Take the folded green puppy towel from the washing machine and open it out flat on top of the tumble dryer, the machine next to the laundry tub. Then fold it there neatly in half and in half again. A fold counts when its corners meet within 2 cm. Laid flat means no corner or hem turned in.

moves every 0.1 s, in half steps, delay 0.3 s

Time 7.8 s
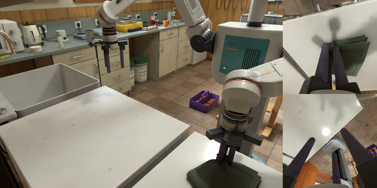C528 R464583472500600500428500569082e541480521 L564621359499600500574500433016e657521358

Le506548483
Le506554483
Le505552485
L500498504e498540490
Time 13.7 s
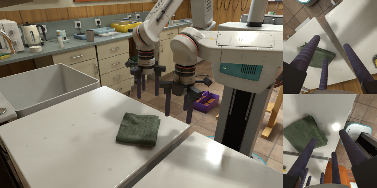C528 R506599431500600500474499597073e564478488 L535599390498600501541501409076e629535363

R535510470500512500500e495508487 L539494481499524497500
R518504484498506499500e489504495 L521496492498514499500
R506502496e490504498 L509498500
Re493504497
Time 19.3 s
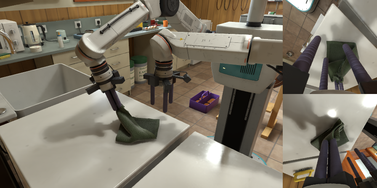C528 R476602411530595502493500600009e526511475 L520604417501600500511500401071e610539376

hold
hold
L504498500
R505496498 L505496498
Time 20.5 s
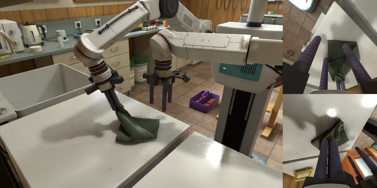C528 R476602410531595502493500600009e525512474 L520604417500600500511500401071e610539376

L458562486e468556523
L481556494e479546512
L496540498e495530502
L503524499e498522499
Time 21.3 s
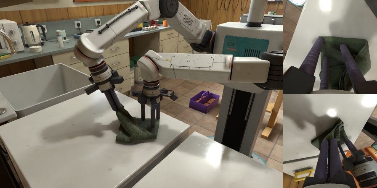C528 R476602410531595502493500600009e525512474 L509622414500600500511500401057e602552381

L499500497500500500490
L501500498500500500490
L503500499500500500490
L502500501500500500490
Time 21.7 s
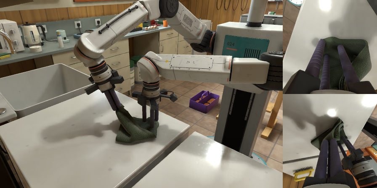C528 R476602410531595502493500600009e525512474 L509623413500600500511500401045e602553382

L502500501500500500490
L502500501500500500490
L504500500499500502490
L504500500499500502493
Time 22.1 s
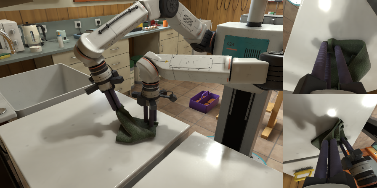C528 R476602410531595502493500600009e525512474 L508623413500600500511500401023e602553382

L504500502500500500493
L502500501501500498495
R494488504500500504500 L501484503500500500495
R477470512499500513500 L500456504500500500495
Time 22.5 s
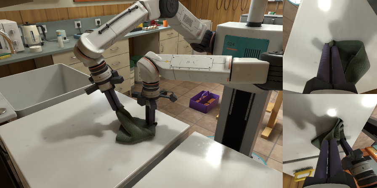C528 R476602410531595502493500600009e525512474 L508623413500600500511500401009e602552382

R461450518498500523500 L499424506e494468513
R448436523498500530500 L498400510e494462517
R440428526497500531500 L495390511499508502500e491452525
R437426524496500529500 L490390513498516504500e492454527
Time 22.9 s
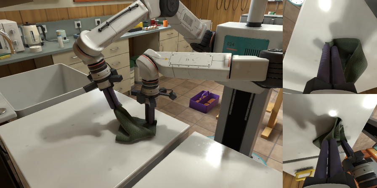C528 R473599411527596502493500600009e526510475 L508619413500600500511500401009e601550383

R437430524496500524500 L486398516498524505500e491462529
R444436523495500520500 L485412518499532508500e491472525
R452440518495500515500 L485424518499536508500e495478522
R458446516496500514500 L488432517496536509500e491486520
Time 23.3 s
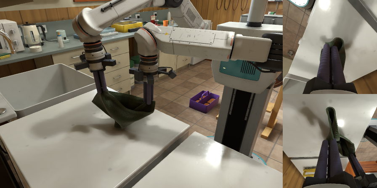C528 R460584416505600499493501600009e531501479 L506596416499600499505500400009e601539387

R462450516495500511500 L488438517496536509500e492492518
R462452516494500508500 L488440517498536510500e490492517
R462452516496500509500 L488440517498536510500e489490519
R463452514495502511500 L489440515496536509500e490492522
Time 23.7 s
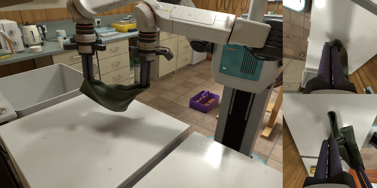C528 R448571421493600496492504600009e532498483 L502578420492600499478497402009e599533391

R465452515495502511500 L489442515497536507500
R464452517494500508500 L490442517499536508500
R464452517494500508500 L489440519498536510500
R463452514495500511500 L488440517496536509500
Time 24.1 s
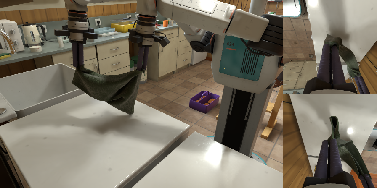C528 R438561424486599492493507599009e529498486 L499565423485599500452493412009e598530395

R467456514496500509500 L490446513496534509500e487494529
R474464510497500507500 L492454512499528508500e487498525
R484476506498500505500 L497472507500518504500
R496488505 L502486505
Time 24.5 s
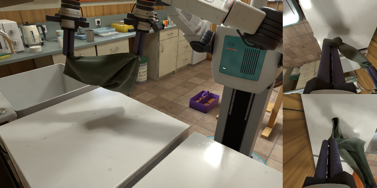C528 R429551428479597488492511599009e526500488 L495552427480598502430487430009e597526401

L504496502499502502500
R504498500
R504498500
hold
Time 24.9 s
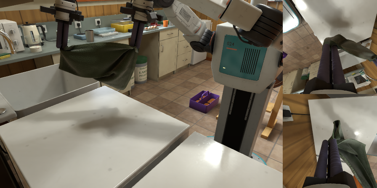C528 R425546429476596486492512599009e524502489 L493546429477597505421484441009e595525404

hold
hold
R506496501 L508496501
hold
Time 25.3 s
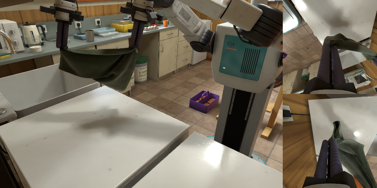C528 R425546429476596486492512599009e523502489 L493546429476597505421484441009e596525404

R506498501
hold
hold
hold
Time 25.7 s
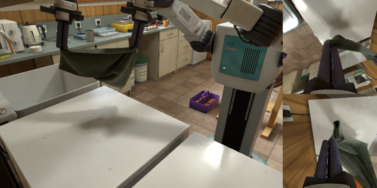C528 R425545429476596486492512599009e524502489 L494546429476597505421484441009e596525403

hold
R519524487503494497500 L513518486499500493500
R535552472508486493500 L521542472498500486500
R544572461509482489500 L525560463497500481500
